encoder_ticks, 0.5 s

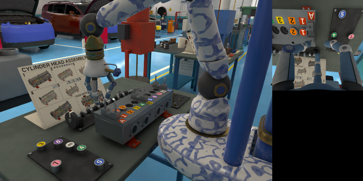R joints -39 14 -3 105 -5 63 -23, 400 228 213, 2 -9 -100, 48 88 -7, 43, tips 0 -29 147, 26 15 147, -26 15 147. Torso joints 511. Base. Camera -87 712 507, 52 -77 -37, -82 -57 2
1601,2209,2016,3242,1995,2765,1789,43,0,-29,147,26,15,147,-26,15,147,511,0,0,2048

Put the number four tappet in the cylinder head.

1497,2401,1997,3131,1980,2705,2014,43,0,-29,147,26,15,147,-26,15,147,511,0,0,2048
